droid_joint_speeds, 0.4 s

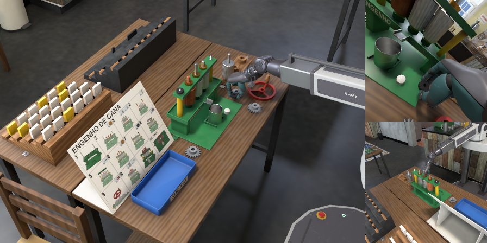R joints 17 75 119 14 -40 -23, 715 -153 70, 0 0 -100, 100 -2 0, 21, tips 14 29 122, 25 65 123, 6 64 123, -7 29 64, -17 31 56. Torso joints 707. Base. Camera 215 1208 1324, 35 -62 -70, -87 -49 0

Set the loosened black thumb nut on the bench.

[0.01, -0.14, 0.010, 0.05, 0.14, -0.07, 0.93, 0.000, 0.000, 0.000, 0.000, 0.000, 0.000, 0.000, 0.000, 0.000, 0.000, 0.000, 0.000, 0.000, 0.000, 0.000, 0.000, 0.000, 0.000, 0.000]
